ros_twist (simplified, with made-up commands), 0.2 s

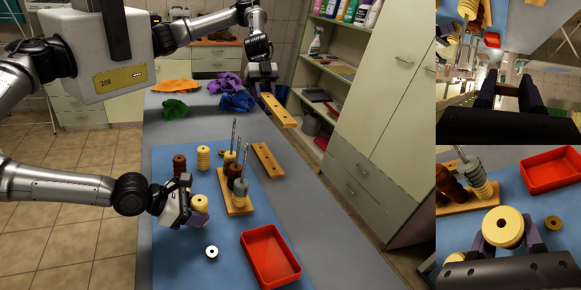R 615 -146 73, 55 67 -50, 77 -64 0, 42. L 557 200 257, 57 -48 -67, 64 77 -1, 35. Camera 878 -426 553, -50 64 -58, 76 65 5

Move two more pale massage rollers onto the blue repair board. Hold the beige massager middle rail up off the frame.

right_twist: {linear: {x: -0.001, y: -0.005, z: -0.082}, angular: {x: 0.00, y: 0.00, z: 0.00}}
right_gripper: {position: 0.032}
left_twist: {linear: {x: 0.010, y: 0.029, z: 0.003}, angular: {x: 0.00, y: 0.00, z: 0.00}}
left_gripper: {position: 0.000}
